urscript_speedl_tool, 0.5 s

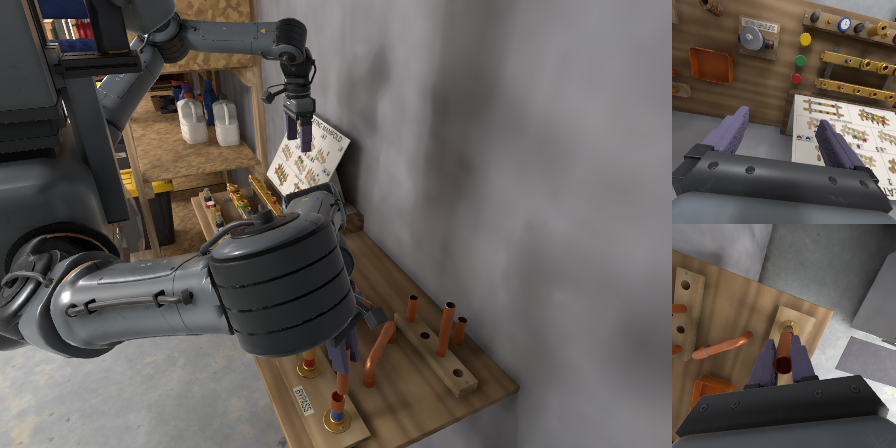R 25 580 508, 15 98 -9, -56 1 -83, 22. L -96 403 1113, 0 100 0, -43 0 90, 94. Base. Camera 767, 1 51 86, 100 -2 0

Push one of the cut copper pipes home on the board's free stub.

speedl(in_tool([-0.005, 0.007, 0.014, 0.00, -0.01, 0.01]), a=5) # right
rq_move(255) # right
speedl(in_tool([0.000, 0.000, 0.000, 0.00, 0.00, 0.00]), a=5) # left
rq_move(0) # left
set_base([0.000, 0.000, 0.000])
